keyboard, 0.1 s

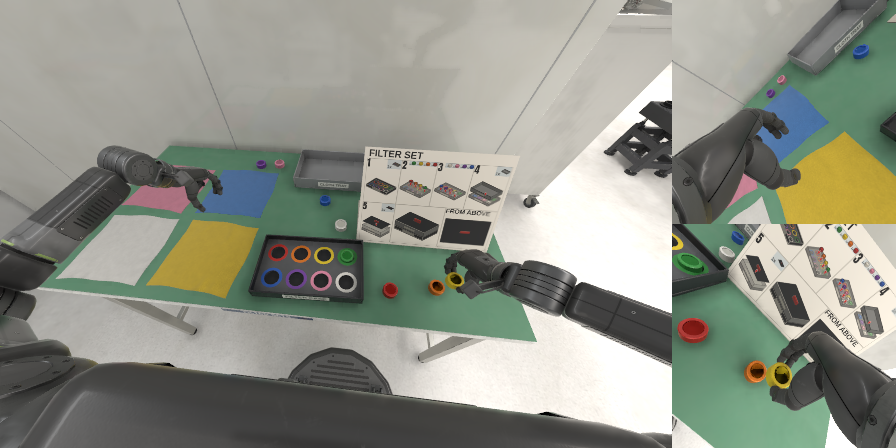R 315 554 247, 0 100 0, -12 0 99, 35, tips 15 21 124, 24 71 125, 6 71 125, -10 42 56, -22 41 51. L -377 482 469, 0 100 0, -27 0 -96, 58, tips 15 -10 125, 24 -83 125, 7 -84 125, -10 -40 66, -21 -39 59. Base. Head 6 52. Camera 633, 0 79 61, 100 0 0

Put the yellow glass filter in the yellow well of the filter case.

R> a19 f1 w5 q2 x14
